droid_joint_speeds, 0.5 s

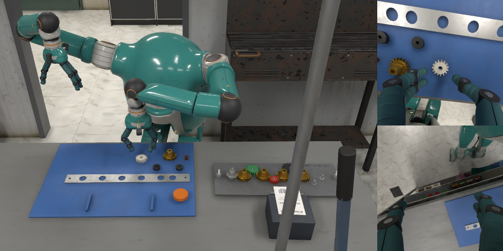R joints 138 111 -72 131 128 -108 -33, 301 -319 211, 0 0 -100, 0 100 0, 126, tips 0 -75 146, 12 74 147, -12 74 147. L joints 112 47 -65 112 -83 97 21, 419 32 62, 0 0 -100, 34 -94 0, 46, tips 0 32 145, 12 -31 147, -12 -32 147. Torso joints 389. Base. Camera 1439 471 902, -80 -21 -56, -25 97 0

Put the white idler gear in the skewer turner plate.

[0.00, 0.00, 0.00, 0.00, 0.00, 0.00, 0.00, 0.00, 0.000, 0.000, 0.000, 0.000, 0.000, 0.000, 0.000, 0.000, 0.000, -0.11, -0.03, -0.07, 0.00, -0.14, -0.08, -0.03, 0.63, 0.000, 0.000, 0.000, 0.000, 0.000, 0.000, 0.000, 0.000, 0.000, 0.000, 0.000, 0.000, 0.000]
